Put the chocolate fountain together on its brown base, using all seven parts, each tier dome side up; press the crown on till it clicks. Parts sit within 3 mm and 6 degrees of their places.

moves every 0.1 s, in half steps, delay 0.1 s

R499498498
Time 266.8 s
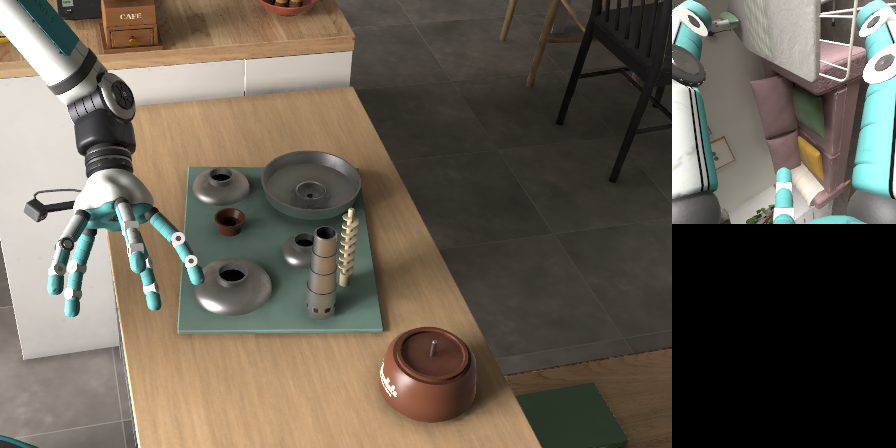C539 R451712477522550417578542546158t500410647i585472647m553573647r447573647l415472647e371603533

R507502502502498506500t500504500i496501500m498497500r502497500l504501500
R521508509503496513500t500507500i493502500m496494500r504494500l507502500
R541516521508492525500t500510500i491503500m494492500r506492500l509503500
R563522531514486535500t500510500i490503500m494491500r506491500l510503500
R576528538516478541500t500509500i490504500m494491500r506491500l510504500
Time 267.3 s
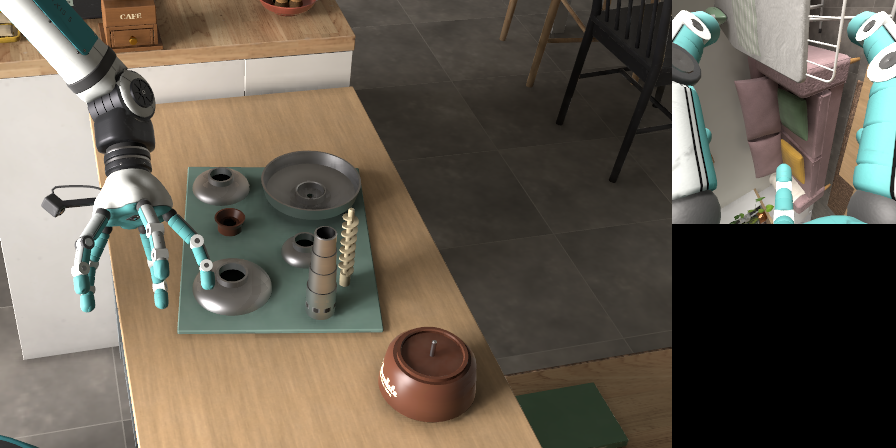C539 R460715481517559421567552553143t500420647i576475647m547564647r453564647l424475647e378605533

R582532541520474543500t500507500i490504500m494492500r506492500l510504500
R583532543521470540500t500505500i496501500m498497500r502497500l504501500
R583530543522466536500t500505500i496501500m497497500r503497500l504501500
R582528541523462530500t500498500i495501500m497496500r503496500l505501500
R582528541523460528500t500507501i481506500m488484500r512484500l519506500
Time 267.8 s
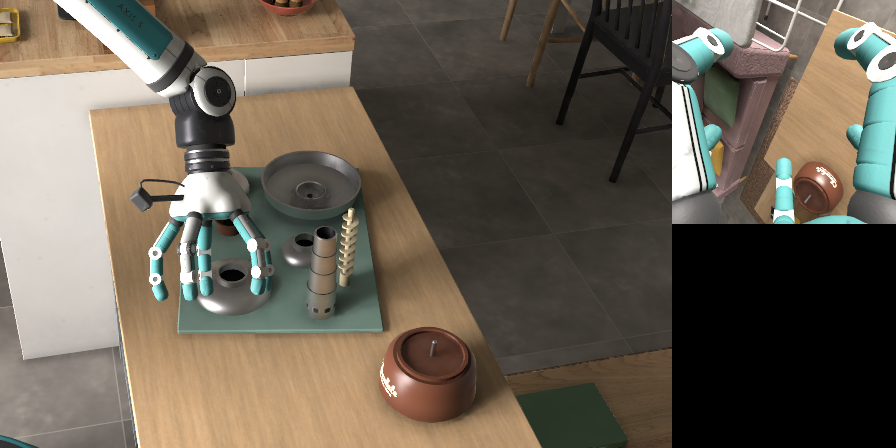C539 R483725494513578439528556578125t500429647i566478647m541557647r459557647l434478647e395612533

R582528541522458523500t500499500i499500500m500499500r500499500l501500500
R583528543523454518500t500503500m502502500
R581528544522452513500t500500499r495507499
R581528544519452510500t500501499
R583526543518450506500
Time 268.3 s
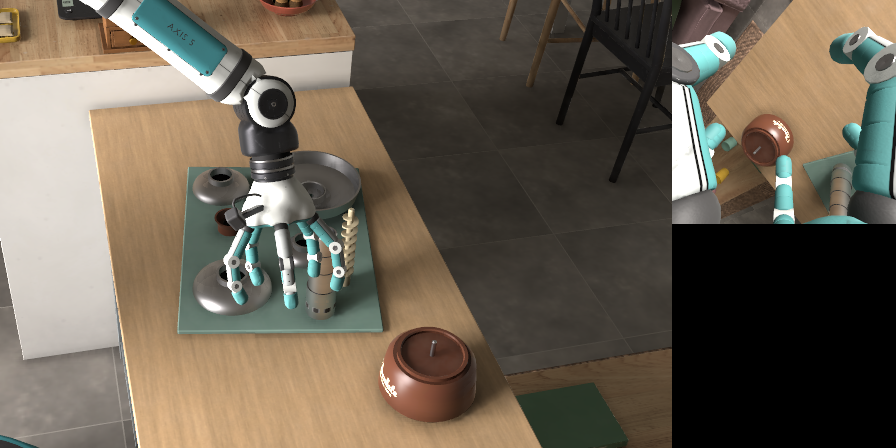C539 R506733506519590462483541590121t500431647i565479647m540555647r460555647l435479647e408621532

R582526541517448501500
R579524541513450497500
R575524539510452494500
R561518532509460492500
R544512521506472492500
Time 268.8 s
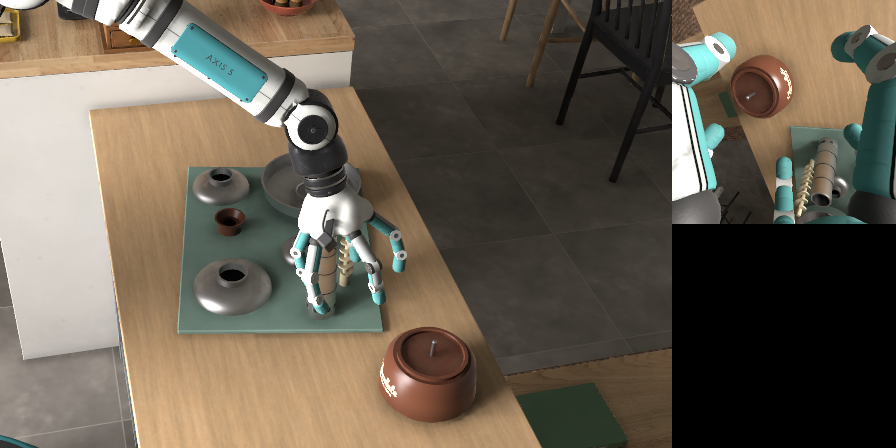C539 R528740518532593484446532578121t500431646i565478647m541555647r460555646l435478647e418632531

R523506512503482495500
R507502505
hold
hold
hold
hold
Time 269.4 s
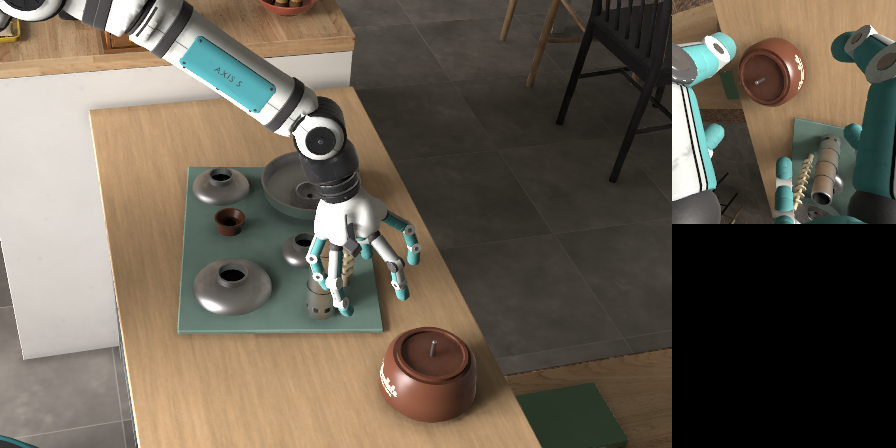C539 R531741520535593488441532574121t500431646i565478647m541555647r460555646l435478647e420633531

R497496497
R496496495
hold
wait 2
B502505500
B508517500
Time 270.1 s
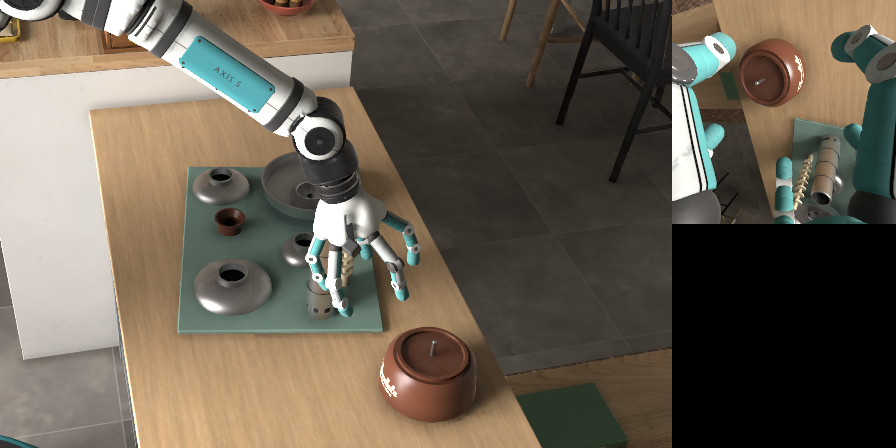C539 R531741519535593488441532574121t500431646i565478647m541555647r460555646l435478647e420633531

B515531500
R501500510 B519540501
B519540501
B515531500
B508517500
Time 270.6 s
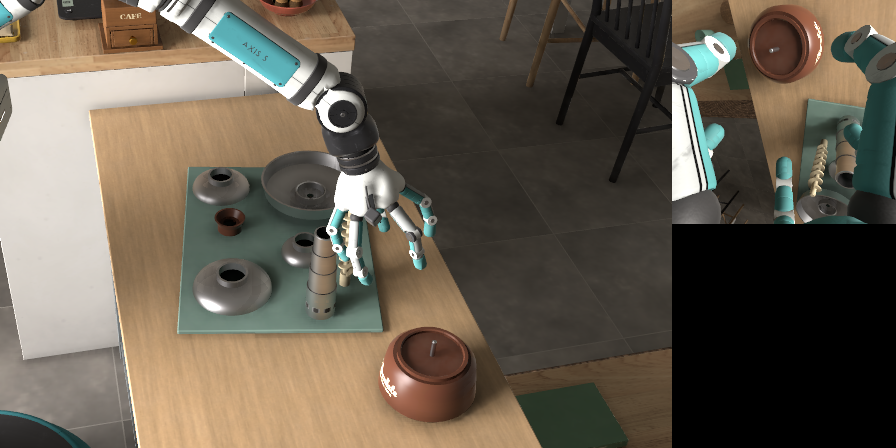C539 R540741540535593487441533574121t500431646i565478647m541555647r460555646l435478647e428633550

hold
hold
hold
R501500504
hold
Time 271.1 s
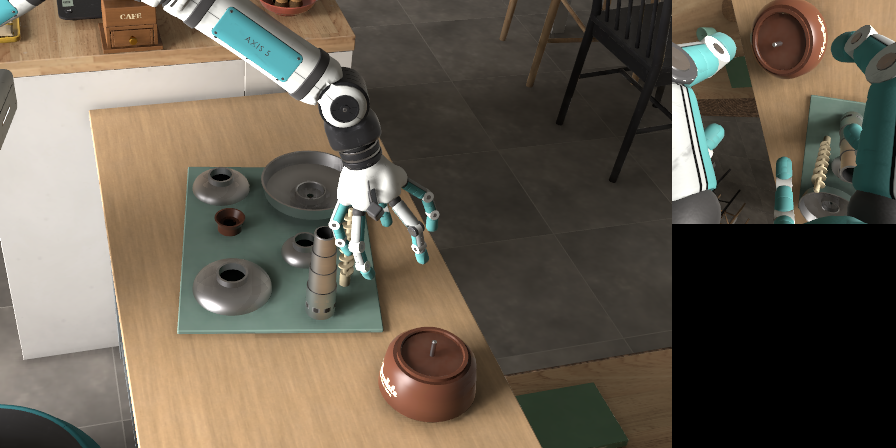C539 R540741539535593488441532574121t500431646i565478647m541555647r460555646l435478647e428633551

hold
hold
hold
Rt500499500i501500499m501502499r499501500l498500499
Rt500489500i511497499m506509499r493509500l489497499
Rt500474495i527491494m517523494r483523495l473492494
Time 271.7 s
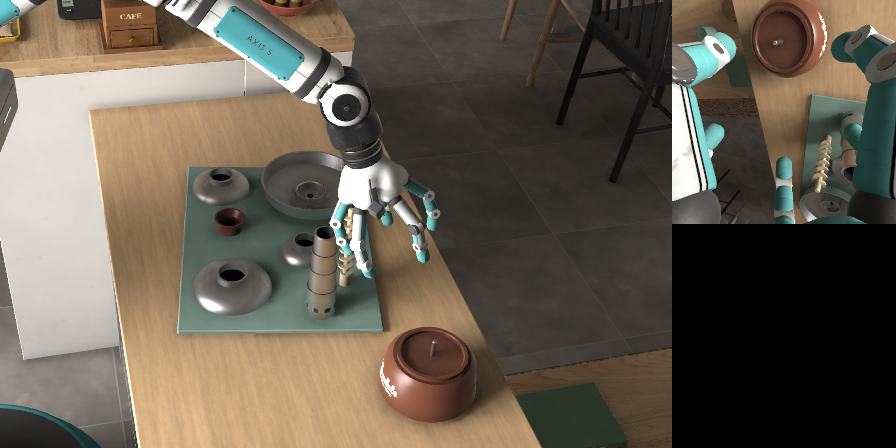C539 R540741540535593488441532574123t500431646i566478647m541556647r459556646l434478647e428633551

Rt500460485i536488488m522531488r476533487l464488488
Rt500464482i536489484m523532482r478531483l463488482
Rt500477486i525492485r485521485
Rt500489492i514496491
Rt500492493
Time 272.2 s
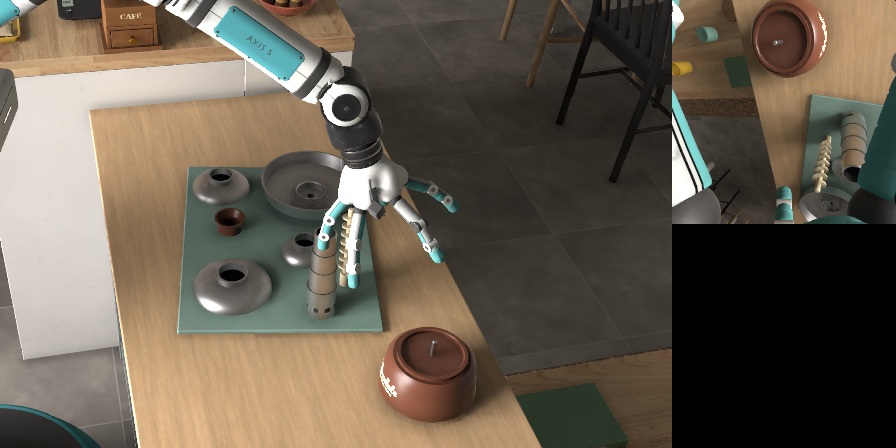C539 R540741540535593488441532574158t500388632i609465631m567593631r432593631l392465631e428633551

hold
Rt500499499
R499496498t500502501i497501502m498498502r502498502l503501502
R505490496502502499500t500506505i493502504m496494504r504494504l507502504
R510488494502508499500t500509507i490503506m494492506r506491506l510503506
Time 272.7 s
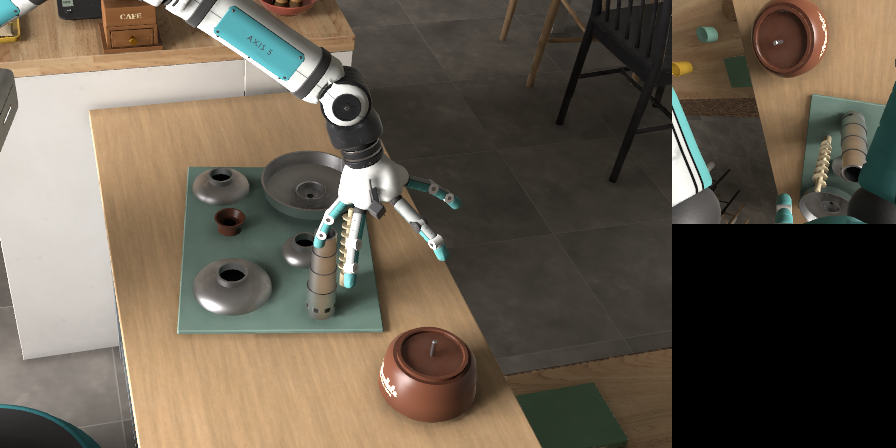C539 R541740540536593488441532574158t500385629i610465631m567592632r432593631l393465632e428633551

R517504489506516498500t500511509i489503507m493490508r507490508l511504508
R524522488510526497500t500511509i490503508m497496504r504494505l505502504
R524534485515536496500t500504503i496501503m497496503l504501503
R523534486516542494500t500504503i496502503m498497502r503497503
R521532488515544493500t500502501i495502503m496495504r503496503l505502503
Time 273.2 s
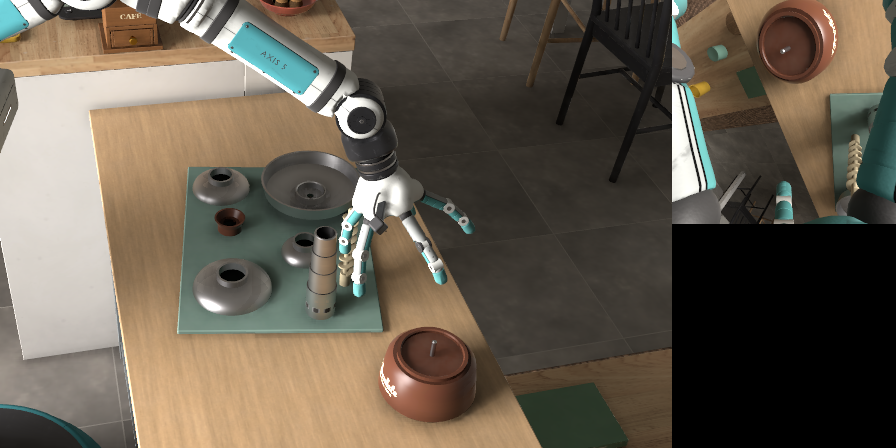C539 R547746537535593488465525590158t500397638i598468638m560583639r439584638l403468639e434641550

R519532489515544493500t500499500i498501501m500501500r501499501l500501500
R518532490518544493500t500499500m500501500
R518534490518544493500t500501500m501501499r500501500l499499499
R519534489516544494500t500502501m500499500r500500501l500499500
R519534489516544494500
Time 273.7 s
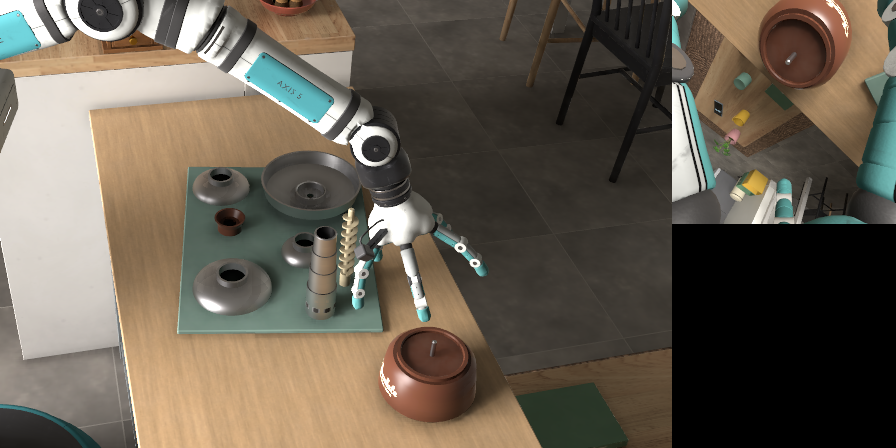C539 R552756534535593487507512599158t500399639i596469640m559582640r440583639l404469639e439651548

R519532489515544493500
R518532490515544493500
R518534490518546493500
R516538492518544493500
R518544490515542493500
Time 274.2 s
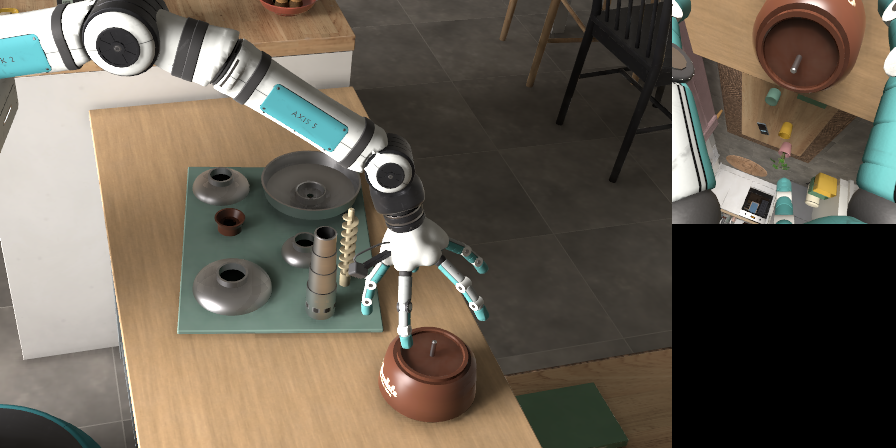C539 R558766532535593486547495588158t500399640i596469640m559581640r440582640l404468640e444664547

R515548490513536494500
R508546494507522496500
R502536496503508497500
R499518498
hold
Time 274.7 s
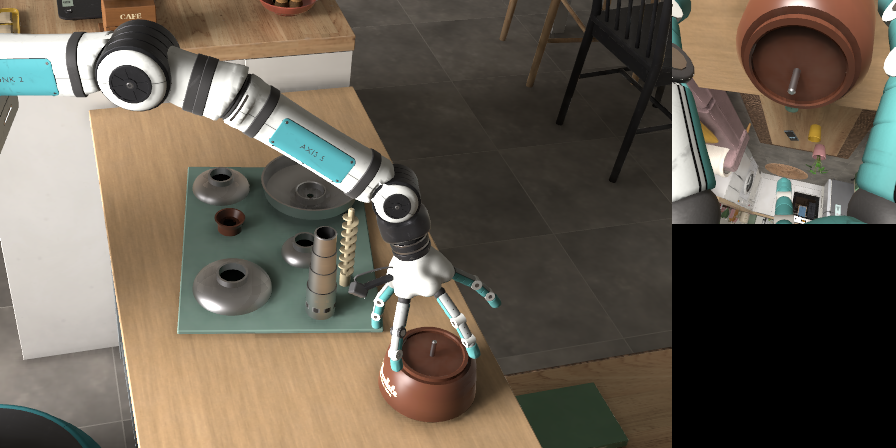C539 R561777530535593486562488577158t500399640i596469640m559581640r440582640l404468640e446674547

hold
hold
R498514501
R498532504
R497552503
R498562501
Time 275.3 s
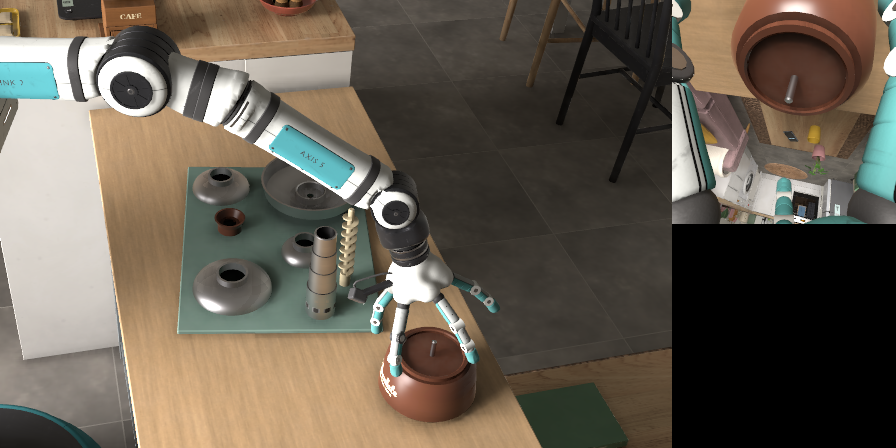C539 R561781531535593486562488578158t500399640i596469640m559581640r440582640l404468640e447680547

R497568500
R497566500
R497554500
R497540500
R499520498
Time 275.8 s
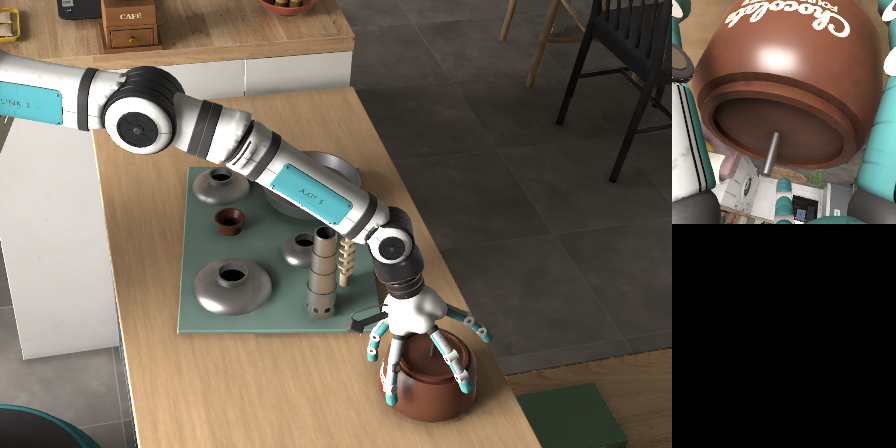C539 R561798531535593486562488578158t500399640i596469640m559581640r440582640l404468640e447696547

R496506498
hold
hold
Rt500502501i499500501r503495503l501501501
Rt500505503i496501503m498497503r506492505l504502503
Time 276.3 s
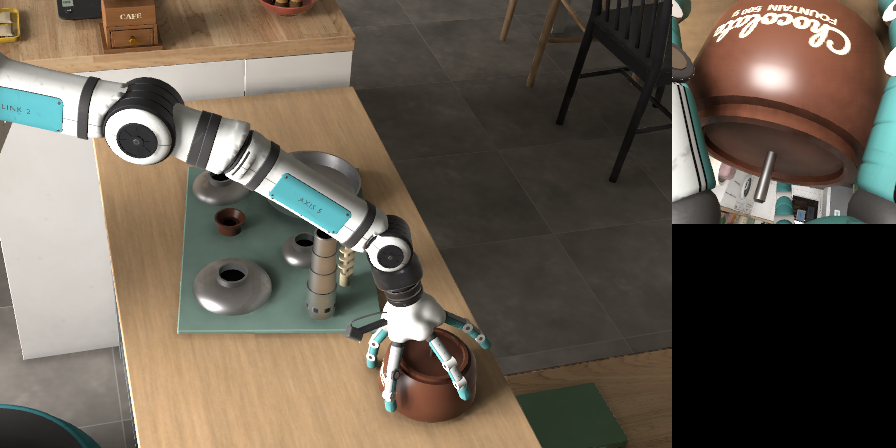C539 R561800531535593486562488578158t500399640i596469640m559581640r441582641l404468640e447697547

Rt500508505i493502505m496494505r507490506l508503505
Rt500510506i490503507m494492507r507490504l510503506
Rt500510504i487504506m493490505r507491502l511503505
Rt500508502i485504505m493490503r506492501l510503503
Rt500506501i484505503m492490501r503496500l509503501
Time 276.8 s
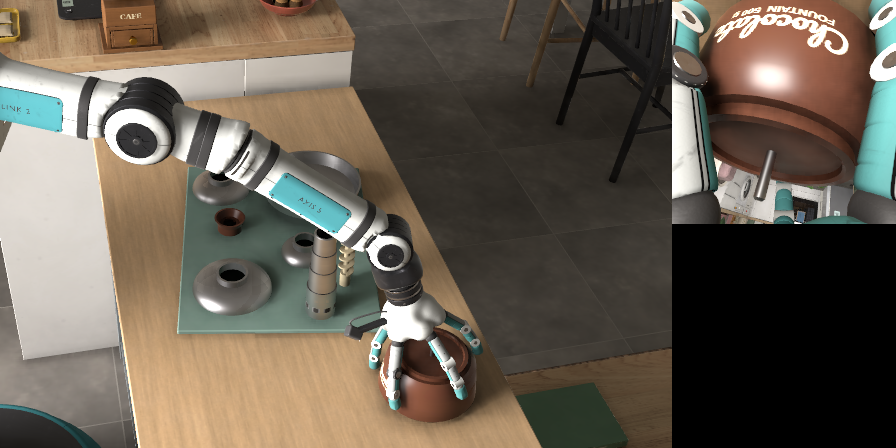C539 R560800531534593486562489578156t500413647i588472645m552571647r451567647l416473646e447697547

Ri494502501m496495500r500499500l505502500
Rt500496499i503499500m500501500r500500501l504502500
Rt500494499i493502503m499498501r502498501l501501501
Rt500505502i478507505m489485503r512485503l516505503
Rt500519505i461513505m479471503r521472502l531510503
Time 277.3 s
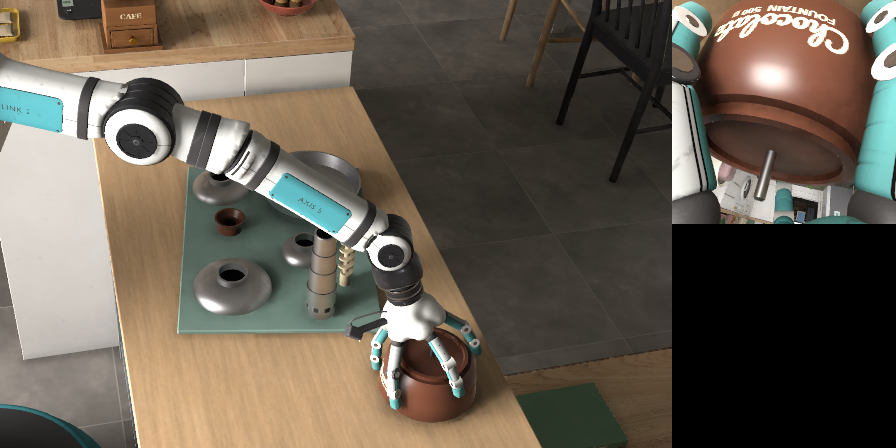C539 R560800531534593486562489578154t500410646i586472645m549567647r451566647l422475647e447697547

Rt500528505i451516503m473462500r527463499l543514500
hold
R497500497t500524504r527465500
R487500497
R473500499
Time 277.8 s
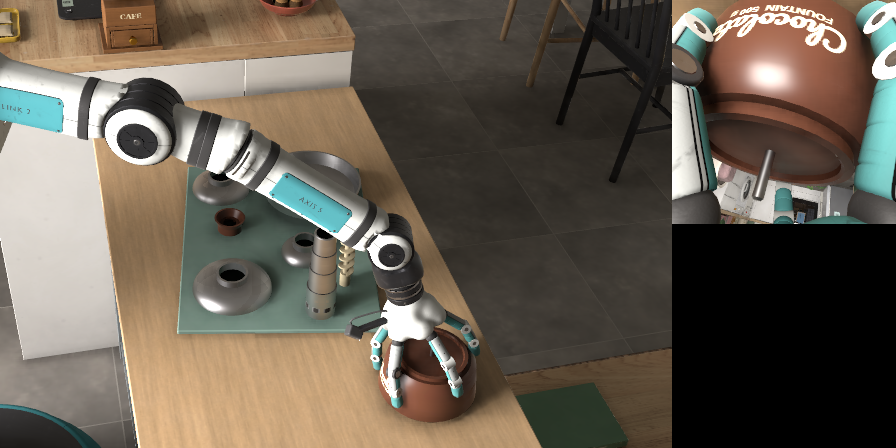C539 R560800531534593486562489578148t500415648i584472645m547566647r452565647l424475647e447695547

R460500499
R454500502
R456500503
R460500502
R473500502
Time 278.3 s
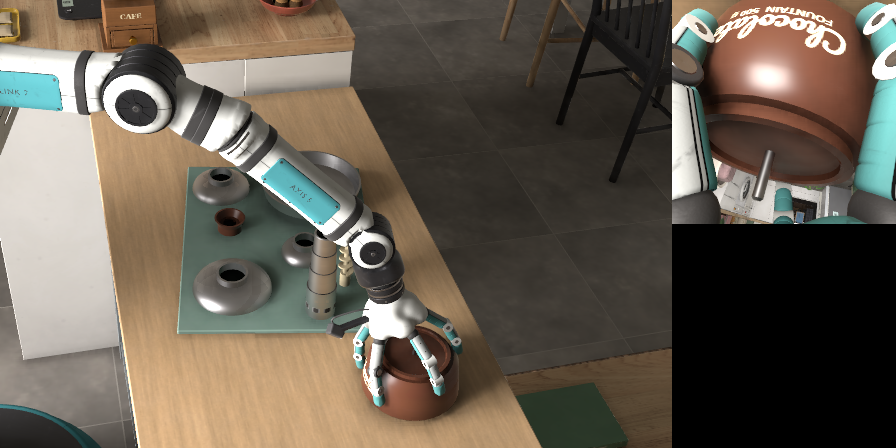C539 R552800532534593486562489578148t500415648i584472645m547566647r452565647l423475647e447681547

hold
Rl541515500
hold
Rt500516504i464512505m481472502r521473502l531512502
Rt500506501i488504503m494491502r507491502l510504502
Rt500499500i501500500m500501500r500501500l500499500
Rl499500500
Rt500499500i501500500m501500500r500500501
Rt500499500i501499500m501500500
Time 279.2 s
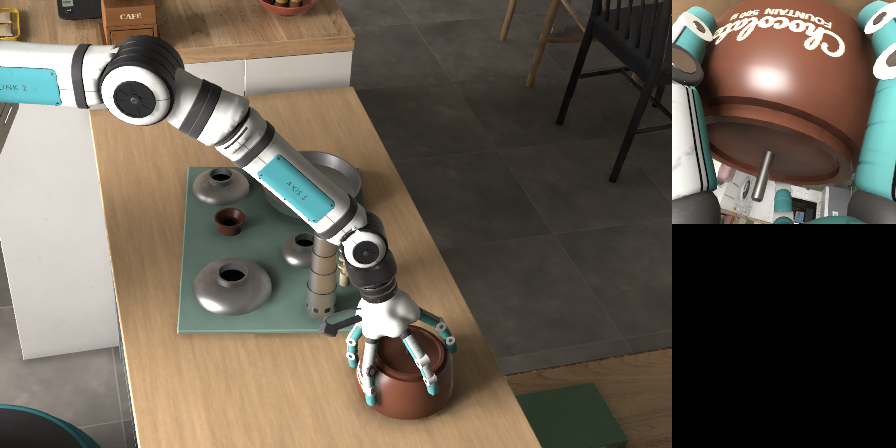C539 R550800532534593486562489578153t500414647i585472645m547568647r449567646l420474647e447680547

Rt500497500i503499500m502501501r500501501l499499501
Rt500494498i507498498m506507499r497506499l493497499
Rt500491496i510497497m508509497r494510497l488496497
Rt500491495i512496495m507508496r494510496l489497496
Rt500495497i510497495r496506497
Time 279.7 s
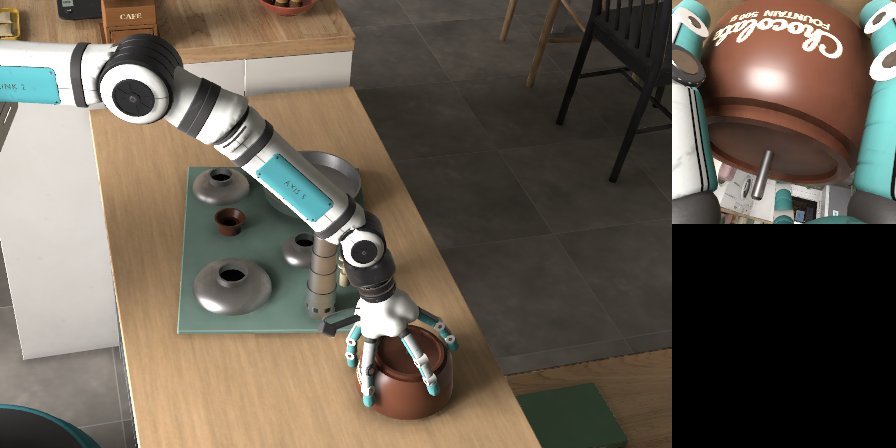C539 R550800532534593486562488578158t500406645i590471644m554575645r445575645l412471645e447679547

Ri507498496r499502498l498499498
Ri504499497
Ri502500498
Ri500500499
Ri499500500
R499496498i498501501
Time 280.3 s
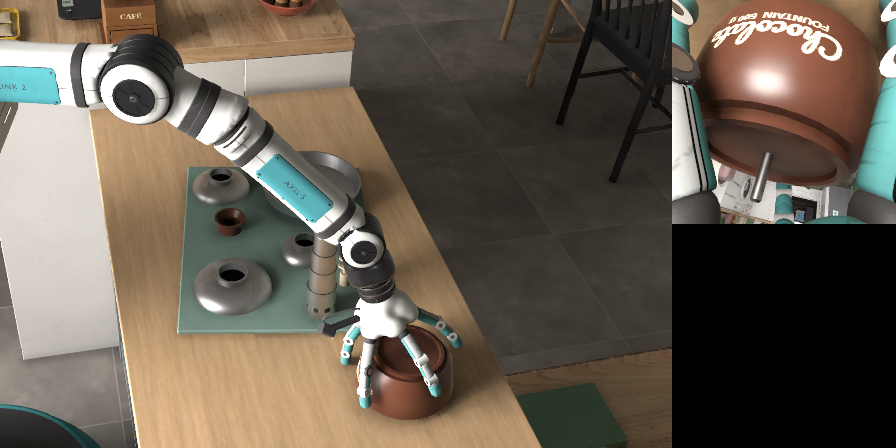C539 R550800532535593486562488578158t500403643i597468640m556579643r443578643l408470643e447679547

R499484498i497501502
R499468498i497501502
R497446500i496501502
R497430500
R497420500
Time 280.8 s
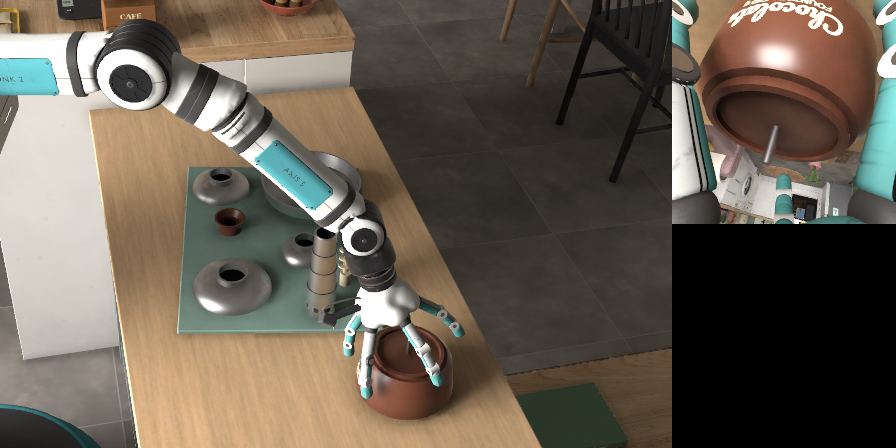C539 R550790532535593486562488578158t500403643i593470642m556579643r443578643l408470643e446671547

R497424500
R497440500
R499460498
R499480498
hold
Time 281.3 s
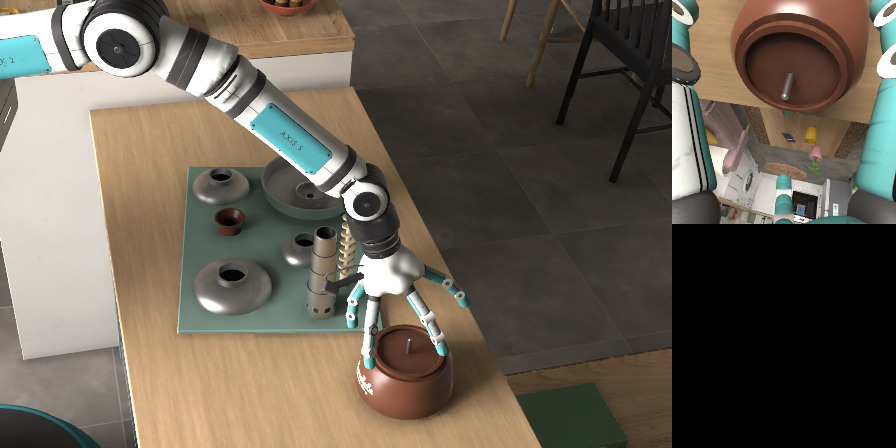C539 R550776532535593486562488578158t500403643i592470642m557579643r443578643l408470643e443661547

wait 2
Rt500501500i499500501m500499500r501499500l501501500
Rt500503502i497501503m499497502r502498502l503501502
Rt500506503i495502504m497496503r503496503l505502503
Rt500506504i494502504m497495504r503495504l505502504
Rr503496503
Rt500502501
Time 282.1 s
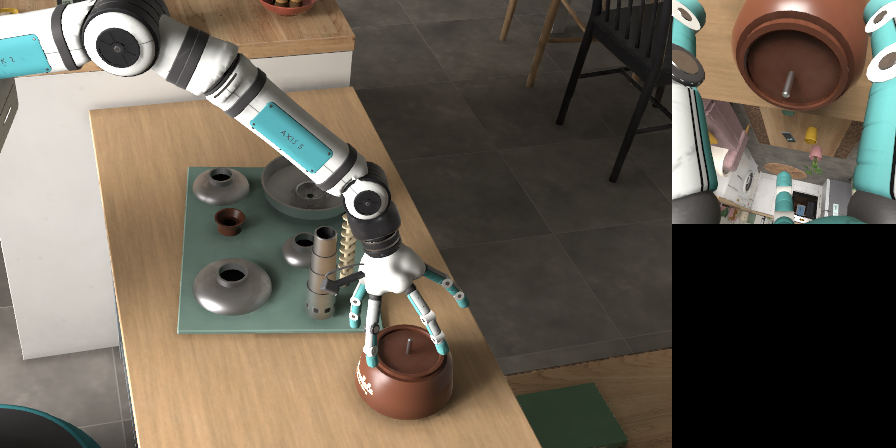C539 R550776532535593486562488578158t500409646i588471646m554575646r446574646l412471646e443661547

Rm499499500
hold
R497494500t500502500i498501500m499498500r501498500l502501500
R497480500t500505500i495502500m497496500r503496500l505502500
R497460503t500508500i492503500m495493500r505493500l508503500
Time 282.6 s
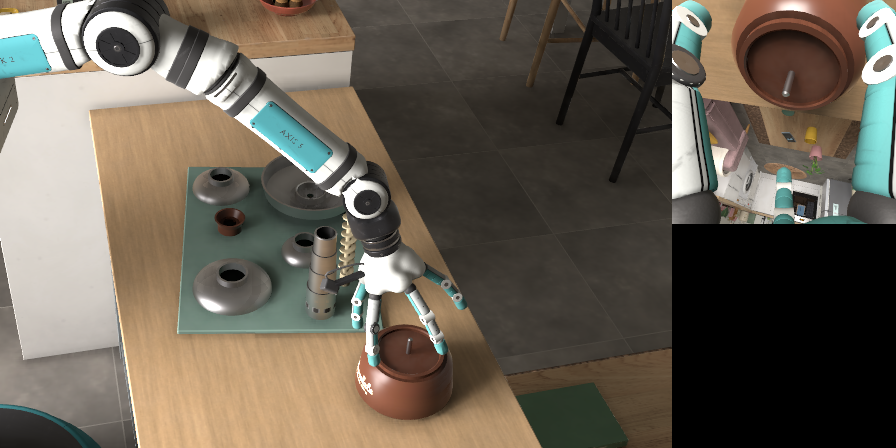C539 R550775532535593486562488578158t500412647i584473647m552571647r448571647l416473647e443660547

R495434509500496503500t500510500i490503500m494492500r506492500l510503500
R490416522500494503500t500510500i490503500m494492500r506491500l510503500
R484410540500490503500t500508500i490503500m494492500r506491500l510503500
R476418559500486506500t500506500i490503500m493491500r506491500l510503500
R472436576499482508500t500505500i490503500m493491500r506492500l510503500
